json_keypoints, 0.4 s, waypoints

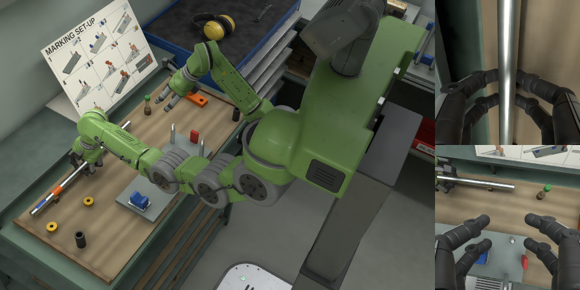R 553 -113 248, 49 8 -87, 17 -99 0, 43, tips 18 -29 147, 18 30 147, -18 30 146, -18 -30 147. L 713 131 39, 27 0 -96, -96 0 -27, 13, tips 18 14 145, 18 -15 146, -18 -15 146, -18 14 145. Base. Camera -72 826 1315, 27 -60 -75, -86 -50 10
{"right": {"points": [494.4, -123.5, 352.2, 547.8, -82.1, 248.1, 558.7, -144.5, 248.2], "thumb": [18.4, -29.5, 146.7], "index": [18.4, 29.9, 146.6], "middle": [-18.4, 29.9, 146.4], "ring": [-18.4, -30.1, 146.7]}, "left": {"points": [679.9, 131.2, 154.0, 696.8, 131.0, 34.0, 728.6, 130.9, 43.1], "thumb": [18.4, 13.7, 145.5], "index": [18.4, -15.3, 145.8], "middle": [-18.4, -15.1, 145.8], "ring": [-18.4, 14.0, 145.4]}, "base": [0.0, 0.0, 0.000]}

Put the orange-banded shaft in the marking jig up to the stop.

{"right": {"points": [492.9, -123.7, 352.8, 546.4, -82.2, 248.8, 557.4, -144.7, 248.8], "index": [18.4, 30.8, 145.9], "middle": [-18.4, 30.5, 146.4], "ring": [-18.4, -30.2, 146.7]}, "left": {"points": [677.8, 131.2, 188.2, 701.5, 131.1, 70.2, 720.7, 131.1, 75.7], "thumb": [18.4, -16.7, 127.0], "index": [18.4, 27.3, 117.3], "middle": [-18.4, 27.4, 117.3], "ring": [-18.4, -26.6, 117.2]}, "base": [-0.2, 0.1, 0.000]}
